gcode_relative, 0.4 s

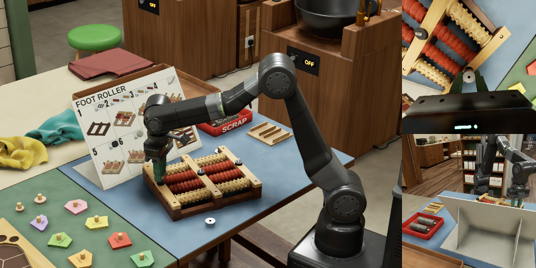R 560 238 91, 0 0 -100, -28 96 0, 27. Base. Camera -529 1541 1168, 51 -71 -48, -81 -58 -1

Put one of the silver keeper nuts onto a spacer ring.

G91 G1 X0.2 Y0.5 Z-7.7 A0.0 B0.0 C0.0 S17.3
